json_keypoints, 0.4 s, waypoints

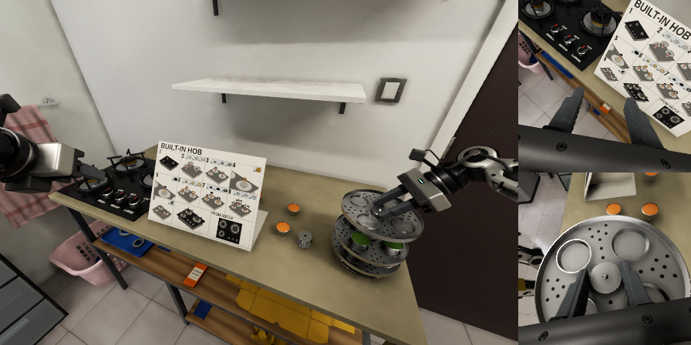R 461 -385 193, 21 67 -71, 95 -30 0, 39. L 507 302 326, 71 1 -71, 0 -100 -1, 53. Base. Camera 129 -13 540, 84 -12 -53, -14 -99 0
{"right": {"points": [435.3, -465.3, 278.5, 432.8, -376.0, 193.0, 489.3, -394.0, 193.1]}, "left": {"points": [422.1, 301.2, 411.1, 506.9, 265.4, 325.9, 506.8, 338.4, 326.3]}, "base": [0.0, 0.0, 0.000]}

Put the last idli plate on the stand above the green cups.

{"right": {"points": [435.3, -465.4, 273.6, 437.6, -377.6, 188.2, 484.5, -392.6, 188.3]}, "left": {"points": [422.0, 301.2, 411.1, 506.8, 265.4, 325.9, 506.7, 338.4, 326.3]}}
